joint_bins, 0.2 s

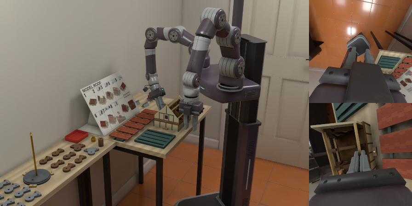R joints 49 65 17 101 34 36 58, 252 -296 84, -11 62 -78, 60 -59 -55, 7. L joints 30 18 24 115 0 25 13, 332 345 259, -3 -2 -100, 68 -73 -1, 28. Torso joints 852. Base. Camera 916 1660 948, -28 -88 -37, -95 30 0

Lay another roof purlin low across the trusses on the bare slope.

132 130 130 127 133 128 121 0 128 128 128 128 128 128 128 77 128 128 128 128
